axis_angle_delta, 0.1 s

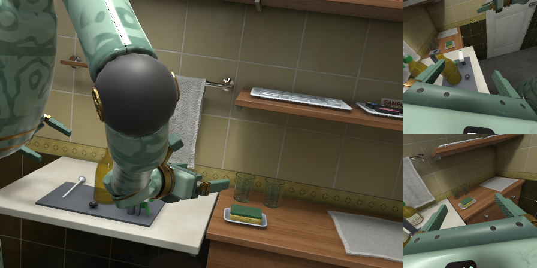R 297 -395 1080, 96 -25 -12, -25 -97 1, 110. L 322 69 1037, 19 -93 -32, -91 -5 -41, 110. Base. Camera -447 -712 1369, 89 40 -24, 43 -89 13

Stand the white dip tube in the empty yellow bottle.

right position: 0.0 0.0 -1.9
left position: 0.0 0.0 -1.9
base: 0.0 0.0 0.0
